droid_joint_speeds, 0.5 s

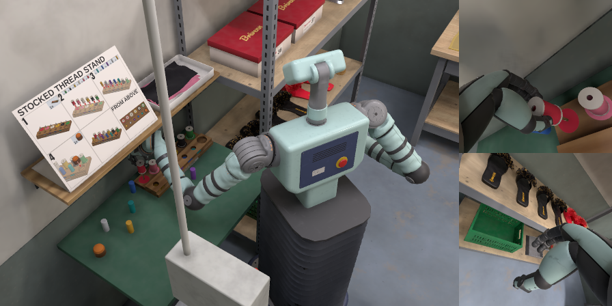R joints -38 30 -5 136 28 -62 34, 223 -299 9, 0 0 -100, 100 1 0, 55, tips 13 5 105, 18 73 105, 3 73 106. L joints 17 38 18 93 45 -101 64, 474 535 118, 0 -1 -100, -72 -69 1, 28, tips 13 -17 104, 18 -57 105, 3 -59 105. Torso joints 285. Base. Camera -938 770 1544, 64 -30 -71, -44 -90 -2

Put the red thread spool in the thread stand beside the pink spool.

[0.00, 0.00, 0.00, 0.00, 0.00, 0.00, 0.00, 0.31, 0.000, 0.000, 0.000, 0.000, 0.000, 0.000, 0.000, 0.000, 0.000, -0.03, -0.02, -0.03, -0.04, -0.06, 0.11, -0.03, 0.84, 0.000, 0.000, 0.000, 0.000, 0.000, 0.000, 0.000, 0.000, 0.000, 0.000, 0.000, 0.000, 0.000]
